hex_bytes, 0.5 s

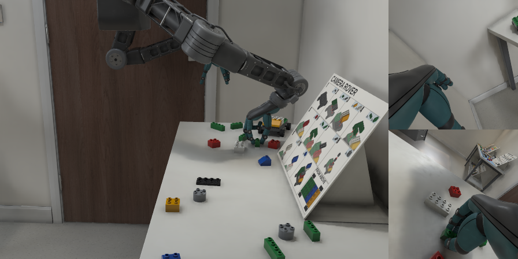R 218 428 1312, -1 100 -1, -99 -1 14, 13, tips 15 32 125, 24 60 126, 7 60 126, -10 40 66. L 96 329 1856, 1 100 0, -100 1 -6, 96, tips 15 12 123, 21 -106 124, 4 -106 125, -13 -107 122. Base. Camera 449, 0 29 96, 100 -1 0

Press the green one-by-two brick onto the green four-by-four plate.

803803705800800800FFF7FE82C7EC8037FF7F67F87FB7F48008037D3800800800800800800000800800800800800800800800800800800800800800800
